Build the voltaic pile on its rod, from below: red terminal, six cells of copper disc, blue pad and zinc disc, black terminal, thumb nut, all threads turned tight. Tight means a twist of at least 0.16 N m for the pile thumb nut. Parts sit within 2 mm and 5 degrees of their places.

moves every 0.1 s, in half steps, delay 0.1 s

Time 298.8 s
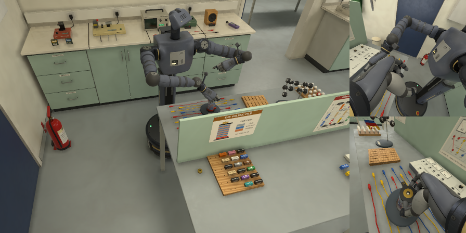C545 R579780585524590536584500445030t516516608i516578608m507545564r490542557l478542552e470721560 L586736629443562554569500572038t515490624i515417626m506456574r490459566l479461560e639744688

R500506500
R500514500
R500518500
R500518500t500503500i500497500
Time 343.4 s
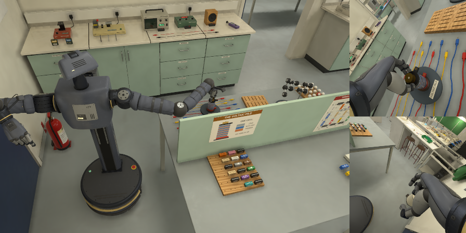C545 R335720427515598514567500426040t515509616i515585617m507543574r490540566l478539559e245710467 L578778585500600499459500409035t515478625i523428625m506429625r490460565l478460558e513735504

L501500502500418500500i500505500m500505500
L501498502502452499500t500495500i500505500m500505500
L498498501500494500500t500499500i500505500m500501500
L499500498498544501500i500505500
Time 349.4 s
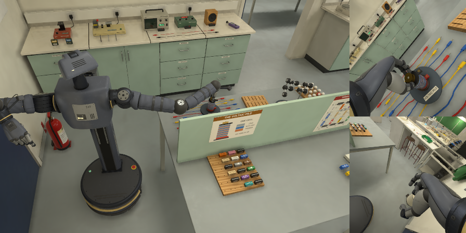C545 R335720427515598514567500426040t515509616i515585617m507543574r490540566l478539559e245709467 L578779585500600500500500400026t515474624i523433625m506433625r490460566l479461559e514733511

L499498498500524500500t501500500i500504500m500499500
L501498497500566500500t501498500i500499500m500501500
L501498497500586500500t500491498i500502499m500505499r500500499l500500499
L500498500500588500500t501485496i499506498m500508497r500500497l500500497
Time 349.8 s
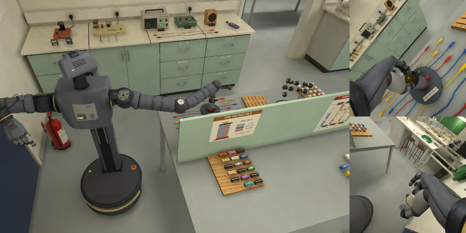C545 R335720428515598514567500426040t515509616i515585617m507543574r490540566l478539559e245709467 L578778585500600500489500401025t515474625i524435626m506433626r490460566l479461560e514733508

L499500503502586499500t501482494i499509497m500510496
L499500503502588499500t500483495i499508498r500500497l501500497e501490506
L499498503500588500500r500500497l501499498
L499498503500594500500l501499498
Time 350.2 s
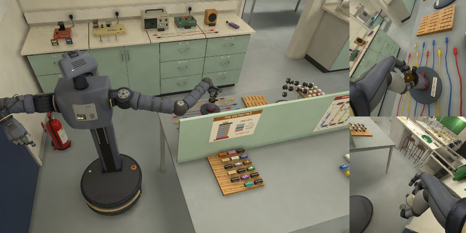C545 R335720427515598514567500426040t515509616i515585617m507543574r490540566l478539559e245709467 L578778584500600500431500427021t516472624i524437625m507435625r490460563l479461557e514731505

L499498503500602500500r500500497l500500498
L499498503499606498500r500500497l500500498
L499498503499606498500i499506498
L499498503499580498500t500492498i499503499m500504499r500499500
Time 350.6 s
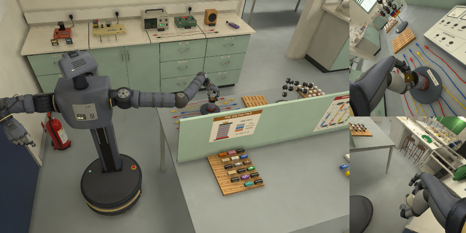C545 R335720427515598514567500426040t515509616i515585617m507543574r490540566l478539559e245709467 L578778584499600500400499491021t516472624i524437625m507436625r491460560l479460554e514726518

L499498503500538500500t499500500i500499500m500499500r500500502l500500501
L501498502500484500500t499502500i500499500m500498500
L501498502500432500500t498503500i500498500m500497500
L499500498498402501500t499503500i500497500m500496500
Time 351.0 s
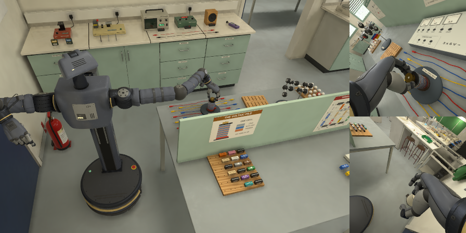C545 R335720428515598513567500426040t515509616i515585617m507543574r490540566l478539559e245709467 L578778585500600500402500520024t518474625i524435625m507434625r491460561l479460554e513723527

L499500498500394500500t499504500i500495500m500495500r500500502l500500502e503538404
L500500500500398500500t499503500i500495500
L500500500501406502500t499501500
L500500500501412502500r499500502l500500502
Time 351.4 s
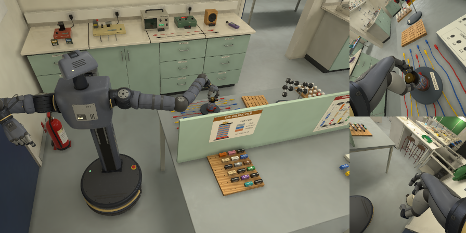C545 R335721427515598514567500426040t515509616i515585617m507543574r490540566l478539559e245710467 L578778585500600499414500449033t516478625i524430625m507429625r491460562l479460556e514730508

L502500499501414502500
L502500499501414502500t500497500i500501500m500502500r500500503l500501503
L500500500501412502500t500494500i500504500m500505500r500500502
L500502500501410502500
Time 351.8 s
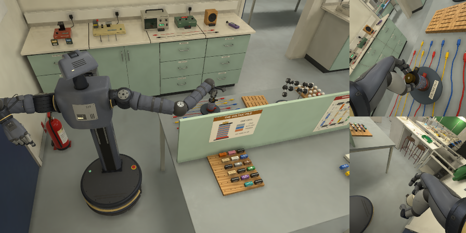C545 R335720427515598514567500426040t515509616i515585617m507543574r490540566l478539559e245710467 L578778585500600499462499408033t515477625i524429625m507429625r490460564l478460558e513733504

L501500502500424500500t499495500i500504500m500505500
L499496503502458499500t500495500i500504500m499500500
L498498501500504500500t500500499i500504501
L499500498498550501500t501499499i499504500
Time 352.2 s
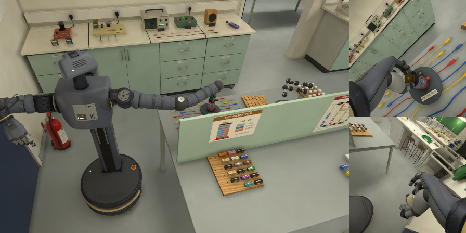C545 R335720428515598514567500426040t515509616i515585617m507543574r490540566l478539559e245710467 L579778585500600500512500401025t514474625i524434625m507433626r490460566l478461559e514731514

L500498500500578500500
L500498500502586499500t500491499m500503499
L498498501502586499500t500484496i499505498m500507498r500500497l501500497
L498498501500586500500t500479494i499508497m500509497
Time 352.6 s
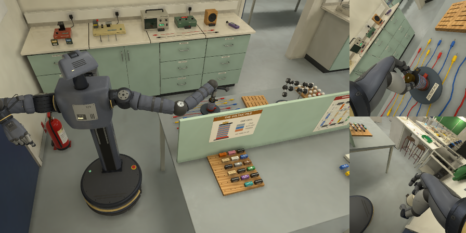C545 R335720427515598514567500426040t515509616i515585617m507543574r490540566l478539559e245710467 L579778585499600500465500406024t516473624i524436626m506433625r490460566l478461559e513733505

L497500504499586498500t500481494r500500497
L498498505499588498500t499483495i499509497r500500497l501499497e503488537
L500498504499594498500i499508498
L500498504500602500500r500500497
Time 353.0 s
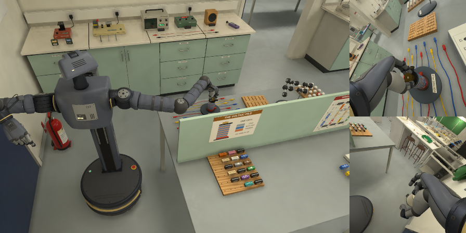C545 R335720427515598514567500426040t515509616i515585617m507543574r490540566l478539559e245709467 L578778584499600500416499445021t516471624i524436625m506434625r490460562l479461556e514730507

L500498504499608498500t499482495r500500497l500500498
L500498504498602497500t499486496i499506498m500505498r500500498
L502498503498564497500t500495499i500502499m500502499r500500501l501500500
L502498503499516498500t500501500i500499500m500499500l500500501
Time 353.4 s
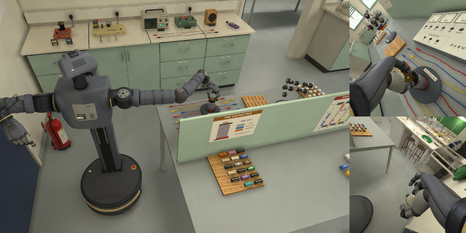C545 R335720427515598514567500426040t515509616i515585617m507543574r490540566l478539559e245709467 L578778584499600500401499517021t516472625i524436625m506435625r490460559l479460553e513723526

L503498501500460500500t499502500i500498500m500498500
L503500501502418499500t499503500i500497500m500496500l500500501
L502500499502398499500t499504500i500496500m500495500
L499498498500394500500t499504499i500495500r500500502l500500502
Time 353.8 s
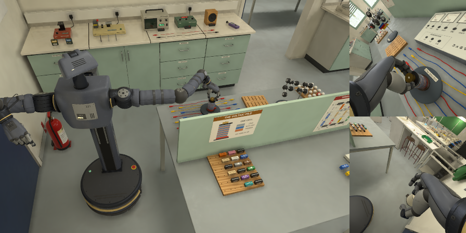C545 R335720428515598513567500426040t515509616i515585617m507543574r490540566l478539559e245709467 L578778585499600500400499496026t516475625i524434625m506433625r490460561l479460554e514725520

L500498500500400500500r500499503l501501503
L501500502502408499500t499501500r500499503
L501500502502412499500r500500502l500501502
L502500499500414500500r500500502l500500502
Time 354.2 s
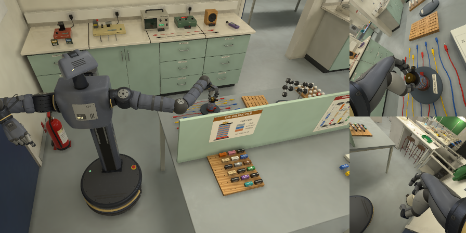C545 R335720428515598514567500426040t515509616i515585617m507543574r490540566l478539559e245709467 L578778585500600500428500431034t515478624i524429625m506429625r490460563l479461557e514731505

L502500499501414502500t500495500i500505500m500504500r500500502l500500502
L500502500501412502500t500494500
L500502500500412500500m500504500
L501498502502436499500t500495500i500505500m500504500
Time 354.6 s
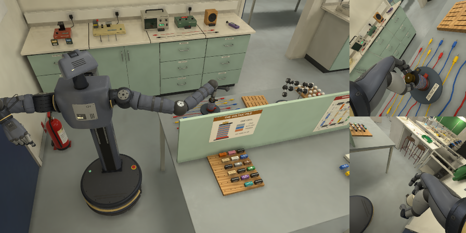C545 R335720427515598514567500426040t515509616i515585617m507543574r490540566l478539559e245709467 L578778585500600500483500401028t515475625i524432625m506432625r490460566l479461559e513733507

L499496503t500500499i500505500m500504500
L498500501498520501500i500505500m500499500
L499500498498562501500t500497499i499501500m501500500
L501498497500586500500t500489498i499502499m500503499r500500499l500500499
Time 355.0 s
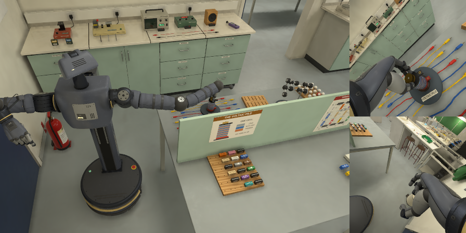C545 R335720428515598514567500426040t515509616i515585617m507543574r490540566l478539559e245709467 L578778585500600500505500400024t515475624i524437626m506434625r490460566l479461560e514732512

L499496498501590497500t501484497i499506498m500507498r500500497l500500497
L498498501501586497500t501482495i499510497m499509497l501500497
L497498504502586499500t500483495r500500497
L498498505500586500500r500500497l501499497
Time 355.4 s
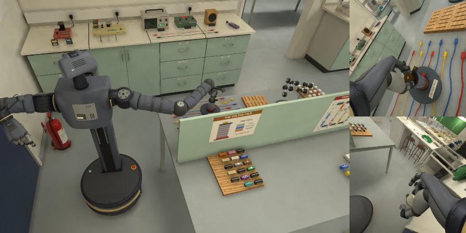C545 R335720427515598514567500426040t515509616i515585617m507543574r490540566l478539559e245709467 L579779584500600500445500416021t516471624i524436626m506434625r491460564l479461557e513732504

L499498503500590500500i498509497
L499498503500596500500r499500497
L500498504499604498500r499500497l500500498
L500498504499608498500
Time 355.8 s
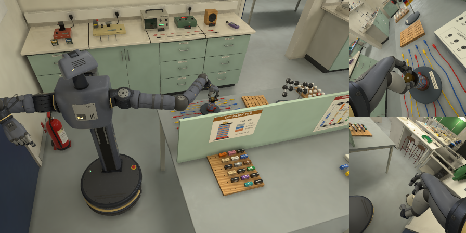C545 R335720427515598514567500426040t515509616i515585617m507543574r490540566l478539559e245709467 L578779584499600500405499468021t516472624i524437625m506435625r490460560l479460554e514727512

L500496504499588498500t499482495r500499497l500500498
L500496504499546498500
L500496504499514498500
Lt497482495r500499499l500499499
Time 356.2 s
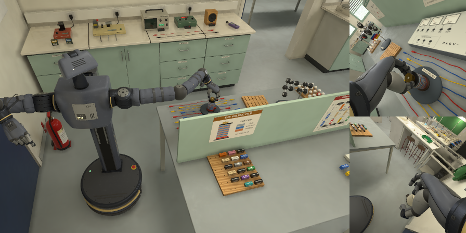C545 R335720428515598514567500426040t515509616i515585617m507543574r490540566l478539559e245709467 L578778584500600500404500526021t517472624i524437625m506436625r490459557l479460552e513723529

hold
Lt498490498i499504499m500504499
L502498503t500499500i500501500m500501500l500501501
L502498503500478500500t501501500i500499500m500499500r500501500
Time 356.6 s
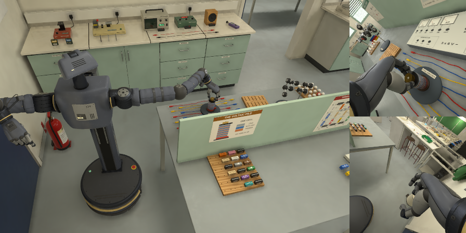C545 R335720427515598514567500426040t515509616i515585617m507543574r490540566l478539559e245709467 L578778584500600500404500528021t516472625i524437625m506436625r490458556l478459551e513722530

L502500503500438500500t500502500i500497500m500497500
L500500500498406501500t500503500i500496500m500496500
L499500498500396500500t499505500i500494500m500495500r500500502l501500501e505538403
L499498498500396500500t499503500r500501502l501501503
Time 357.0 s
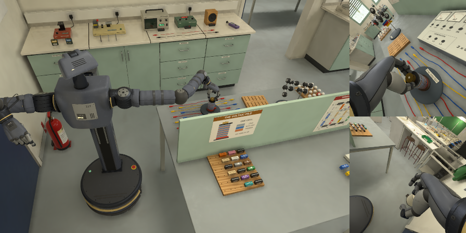C545 R335720428515598513567500426040t515509616i515585617m507543574r490540566l478539559e245709467 L578778585500600500401500489027t516475625i524433626m506433625r490459557l478460552e514725518

L500500500501402502500i499497500r500500505
L500500500501408502500r500500504l500499504
L502500499500414500500r500500503l500499504
L502500499502414499500m501499500r500500502l500500503
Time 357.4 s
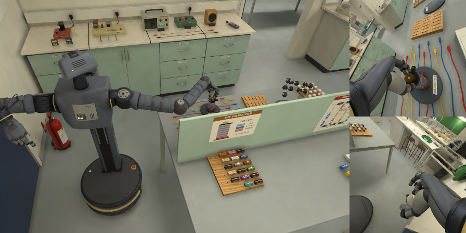C545 R335720427515598514567500426040t515509616i515585617m507543574r490540566l478539559e245709467 L578778585500600499433499426034t516478625i524429626m506429625r490460561l479461555e514731505

L502500499501414502500t499493500i500506500m501505500r500500504l500501503
L500502500499412503500
L499500503501418502500t500493500i500506500m500505500
L499498503502450499500t500494500i500506500m500501500
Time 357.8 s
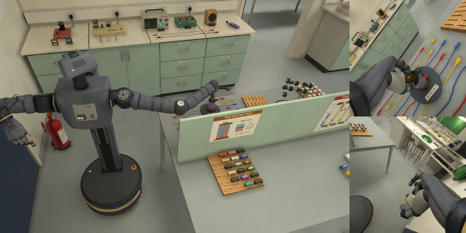C545 R335720427515598514567500426040t515509616i515585617m507543574r490540566l478539559e245709467 L578779584500600499490499401026t515474625i523433626m507432625r490460565l478461559e514733508

L500498500500490500500t501494498i500503499m499502499
L499500498498538501500t502487496i500504498m499505498r500500498l501499498
L499500498500576500500t503481494i499507497m499508497r500500497
L500496500501588497500t502481494l501499497
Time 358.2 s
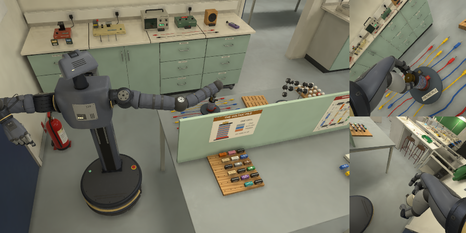C545 R335720428515598514567500426040t515509616i515585617m507543574r490540566l478539559e245709467 L578779585499600499500499400023t515472625i524435625m506434625r490460566l478461559e514732511

L499496503502588499500t500483495i498508498m500508497r500500497l501500497
L499496503502586499500t499484495r500500497
L499496503502586499500l500500498
L499498503500586500500r500500497l500500498
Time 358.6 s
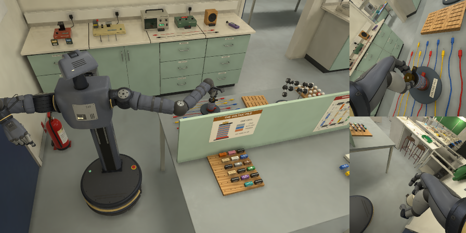C545 R335720427515598514567500426040t515509616i515585617m507543574r490540566l478539559e245709467 L578779584500600500440500420021t517471624i523436625m506434625r490460562l479460556e513731504

L499498503500592500500
L499498503500602500500t498483495r500500497l500499498
L500498504499606498500
L500496504497606499500t498485495i500506498m500506498l500500498
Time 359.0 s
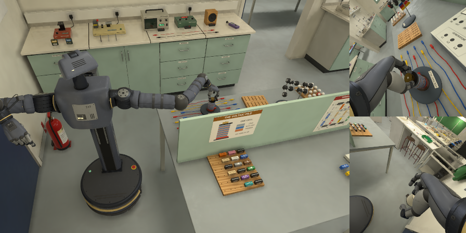C545 R335720427515598514567500426040t515509616i515585617m507543574r490540566l478539559e245709467 L578779584499600501403499475021t516471624i523436625m506435625r491460559l479460554e514727514

L500496504499574498500t499493498i500502499m500502499r500499500l500501500
L502496503499528498500t500500499i500499500m500499500r500500501l500501501
L501496502500470500500t499501500i499498500m500498500
L500498500501424502500t499502500i499497500m500496500
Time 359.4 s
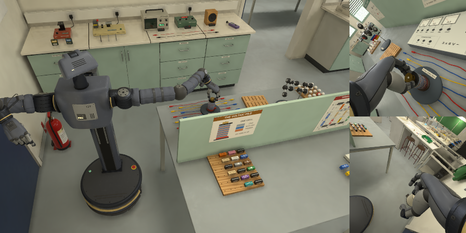C545 R335720428515598514567500426040t515509616i515585617m507543574r490540566l478539559e245709467 L578779585500600500403500526022t518473625i524436625m506435625r491459558l479460553e513723529

L501500497501400502500t499503500i499497500m500495500
L501500497500394500500t499504500i500496500r500500502l500500502
L499500498500400500500t499504499r500500504l500500503
L500500500500410500500t499502500r500501504l500500503
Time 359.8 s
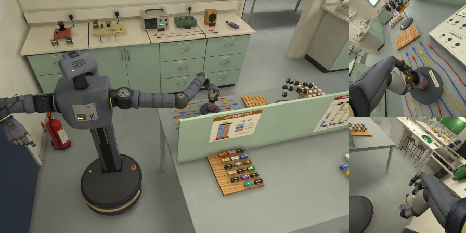C545 R335720427515598514567500426040t515509616i515585617m507543574r490540566l478539559e245709467 L578778585500600500407500462031t516476625i523431625m506430625r491460559l478461554e514727511

L500500500500414500500l500500503
L502500499501414502500r499500502
L502500499501414502500t499497500i500502500m501501500r499499503l501500503
L502502499501414502500t500494500i500505500m501504501
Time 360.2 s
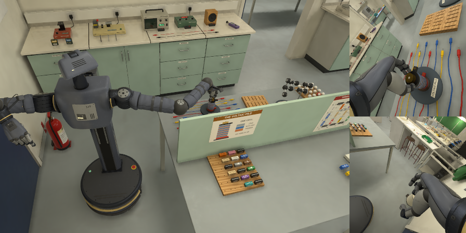C545 R335720428515598514567500426040t515509616i515585617m507543574r490540566l478539559e245709467 L578778585500600499449500414034t515479624i523429625m506429625r491461563l478461558e514730504

L500502500501412502500
L499498503500426500500t500495500i500505500m500504500
L499496503500460500500t500496500i500502500m500506500
L498498501500504500500t500497499m500502499
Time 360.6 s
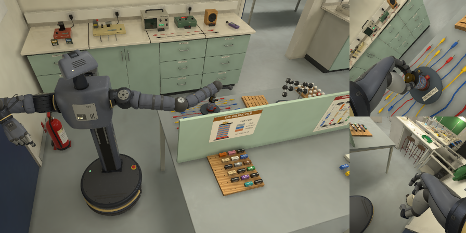C545 R335720428515598514567500426040t515509616i515585617m507543574r490540566l478539559e245709467 L578778585500600500507500400026t515474625i523434625m507433626r490460566l479461560e514730512

L499500498499550498500t502490497i500503499m500504498r500500498l500500498
L501500497500578500500t502483495i499506498m499506497r500500497
L500498500500586500500i499507498l501500497
L500498500500586500500t500485496i499508498m500508497r500500497
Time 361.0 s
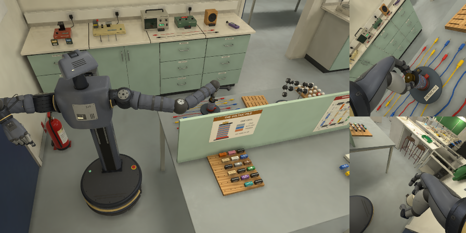C545 R335720427515598514567500426040t515509616i515585617m507543574r490540566l478539559e245709467 L578779585500600499480499402023t516472624i524435625m506434625r490460564l479460558e514732506

L499498503502586499500m500508497r500500497l501500498
L499498503502586499500i499507498l500500498
L498498501502588499500t499484495i499506498r500500497l500500498e503490535
L500498500500596500500
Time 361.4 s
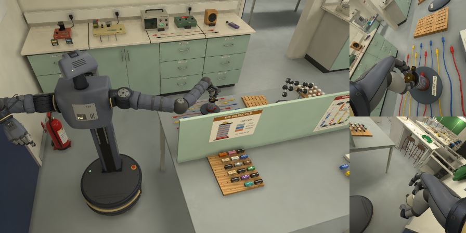C545 R335720428515598514567500426040t515509616i515585617m507543574r490540566l478539559e245709467 L578778585500600500426500432021t517472624i524436625m506435625r490460561l479460556e514728505

L501498502500604500500r500499497l500499498
L501498502500606500500
L499498503499600498500t499488497i499504499m500505498
L499496503497564499500t499496499i500501500m500501500r500500501l500501500
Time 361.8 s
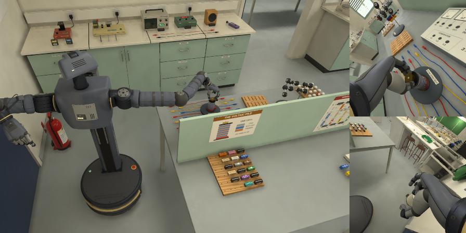C545 R335720427515598514567500426040t515509616i515585617m507543574r490540566l478539559e245710467 L578779585500600501400500498021t517472624i524436625m506435625r490459558l478460553e514725520

L501496502498518501500t500501500i500499500m500499500r500501501l500501501
L500498500500462500500t499502500i500498500m500497500
L499498498500418500500t499503500i500497500m500496500
L498500497499398503500t499503500i500497500m500496500
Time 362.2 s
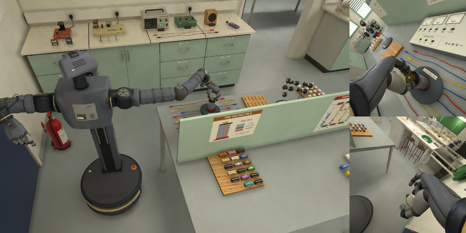C545 R335720428515598513567500426040t515509616i515585617m507543574r490540566l478539559e245709467 L579778585500600500401500514025t517474624i524434625m506434625r490460559l478460554e513724526

L500500496499396503500m500497500
L500500500500402500500r500500501l501500501
L500500500502408499500t499501500i500499500r500500503l501501502
L500500500501412502500i500498500m500499500r500500504l501501503
